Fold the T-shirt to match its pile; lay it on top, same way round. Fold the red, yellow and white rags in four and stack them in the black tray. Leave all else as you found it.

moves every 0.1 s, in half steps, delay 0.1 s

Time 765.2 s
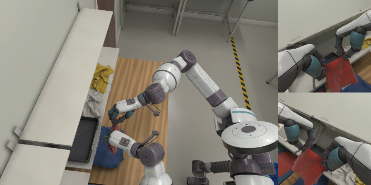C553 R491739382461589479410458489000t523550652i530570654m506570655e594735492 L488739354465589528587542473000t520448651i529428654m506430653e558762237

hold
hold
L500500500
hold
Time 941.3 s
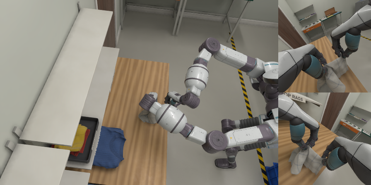C553 R578815459483598496468498595000t522555651i530572654m506568652e645741536 L552815456518598500490502400000t522448651i531429654m506429653e629772373

R497530540 L496530538
R496534538 L495532540502502500500
R496534538502502500500 L495534540
R496532536 L496534538502500500500e495510530
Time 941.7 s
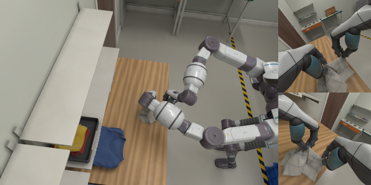C553 R577822468483598496468498595000t522555651i530572654m506568652e646745543 L551822465518598501490503401000t522448651i531429654m506429653e628776381

R496530534502500500500 L497530532
R497528532e506508520 L497528530
R497528530502500500500e504508517 L497528530502500500500
R497528530e504510517 L498528528
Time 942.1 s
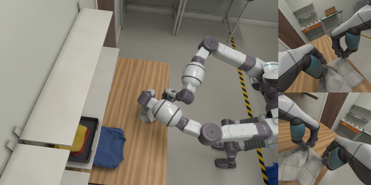C553 R576828475483598498469497595000t522555651i530572654m506568652e648747547 L550828472518598501490503401000t522448651i531429654m506429653e627778387

R498530526e507512516 L496530526
R499528524 L496530526
R499526524502500502500 L496524526502500500500
R499526524 L499526524
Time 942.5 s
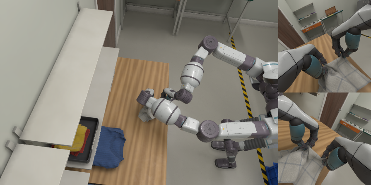C553 R576834480483598498469496595000t522555651i530572654m506568652e648749550 L550834477518598502490504401000t522448651i531429654m506429653e627780392

R497526522 L499526522
R498522518 L498524518
R499520514 L497518514
R500514510 L499512512
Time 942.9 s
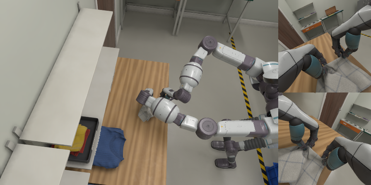C553 R575840485482598499469495595000t522555651i530572654m506568652e649753553 L549840482518598503490505401000t522448651i531429654m506429653e627784398

R498510508 L499508506
R499504504 L500506502
L500502502502500500500
hold
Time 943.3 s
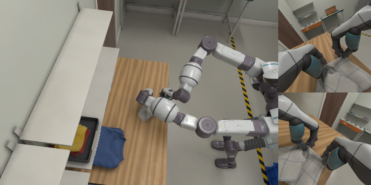C553 R575842487482598499469495595000t522555651i530572654m506568652e649754554 L549842484518598503490505401000t522448651i531429654m506429653e627785400

hold
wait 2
R502500500 L502502500
R504502501 L504502501
R506502501 L506502501
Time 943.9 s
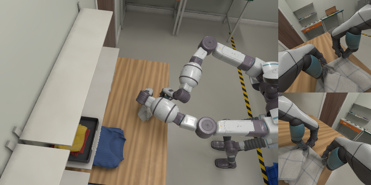C553 R575842487482598499469495595000t522555651i530572654m506568652e649754554 L549842484518598504490505401000t522448651i531429654m506429653e627785399

R508504502e499494496 L508502502500502500500
R510504502502502498500e500492498 L510504502
R510504502 L512504503
R510504502500502500500 L510506502
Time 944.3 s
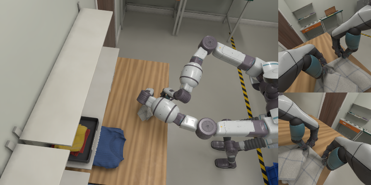C553 R577843487482598500469494595000t522555651i530572654m506568652e649753554 L551842485518598503489505401000t522448651i531429654m506429653e627785397

R510504502 L507504504500502500500
L505502503
R504502501 L505500503t502486494i499514495
Rt501510496i499487496m500498500 Lt501488496i499512496m500503499
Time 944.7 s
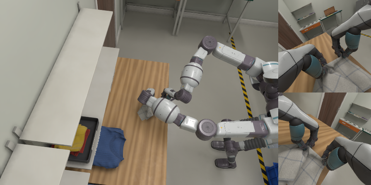C553 R579843488482598500470495595000t522555651i530572654m506568652e650754555 L553843485518598503488505401000t522448651i531429654m506429653e627786396

Rt500498500i499495498m500502501 Lt501490496i499511496
Rt499489502i499500500m500505502 Lt501494498i499508497m500502499
R500500502t499488502i500501500m500506502 L500500502t500502500i499502499m500500501
Rt500489502 Lt499508502i500498500m500498501
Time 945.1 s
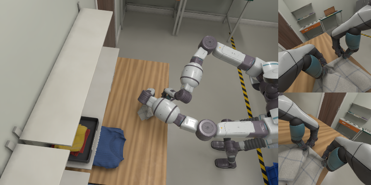C553 R579843488482598500470495595002t521549652i529571654m506571654e650754555 L553843485518598503488505401000t522449651i530429654m506429653e627786396

Rt500495501i500503500 Lt499510502i500497501m500497501
Rt500497500i500503500m500502500 Lt500511502i500494501m500496500
Rt500499500m500502500 Lt500506501i500497500
Lt500502500i500498500
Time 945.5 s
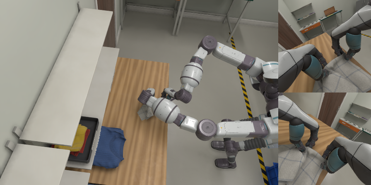C553 R579843488482598500470495595014t521540653i530575654m506575655e650754555 L553843485518598503488505401015t521460653i530425654m506425654e627786396

Rt500499500i500502500m500502500 L500500502t500501500i500499500m500499500
R500498502t500498500i500503500m500503500 Lt500502500i500497500m500498500
Li500498500
hold
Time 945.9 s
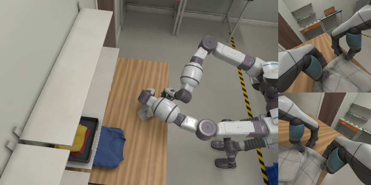C553 R579843488482598500470495595018t521539653i530578654m506578655e650754555 L553843486518598503488505401018t521461653i530423654m506423654e627786396

Rt500498500i500502500m500502500 Lt500502500i500498500m500498500
Rt500497500i500502500m500502500 Lt500503500i500497500m500497500
Rm500502500 L500500502
R500500502
Rt500498500i500502500m500502500 Lt500502500i500498500m500498500
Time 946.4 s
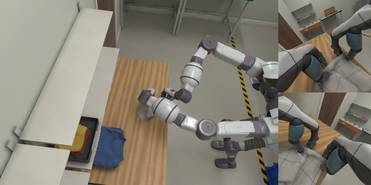C553 R579843488482598500470495595024t521536653i530580654m505580655e650754555 L553843486518598503488505401025t521464653i530420654m506420654e627786397

Rt501497500i500503500m500503500 Lt500502500i500498500m500497500
hold
hold
Rt500499500i500502500m500501500 Lt501502500i500498500m500499500
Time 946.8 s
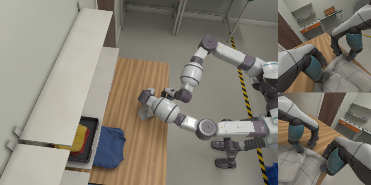C553 R579843488482598500470495595030t522533653i530583654m505583655e650754556 L553843486518598503488505401029t521466653i530418654m505417654e627786397

R502500502t500498500i500503500m500502500 L500500502t501503500i500497500m500498500
Ri500502500
Lt500502500
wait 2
Rt500499500i500501500m500501500 L500498500m500499500
R500494500 L500494500
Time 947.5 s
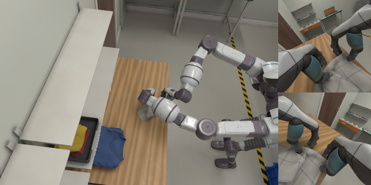C553 R579843489482598500470495595033t521531653i530585654m505585655e650754556 L553843486518598503488505401034t522469653i530415654m505415654e627786397

R500486502t500498500m500501500 L500486500t500501500i500499500m500499500
R500478502i500501500 L500478502
R502472502t500498500i500502500m500502500 L500472502t500502500i500498500m500498500
R502468502502500500500e506478501 L500468500502498498500t500502500e496482491
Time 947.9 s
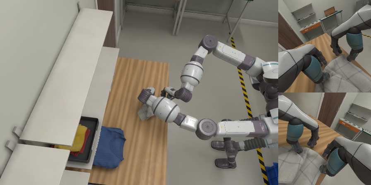C553 R579840489482598500470495595036t521530653i530586654m505586655e651752557 L552839486518598503488505401035t521470653i530414654m505414654e627784397

R502468502502498500500t500498500e505476503 L500468498t500502500i500498500
R502472500502496500500i500501500m500501499e505482503 L500472498502498500500t500502500m500499500
R502476502504496501500t500498500i500501500m500502499 L502478498502496500500t500502500i500498500m500498500
R504484501504492501500i500501500m500502500 L503486495504492501500
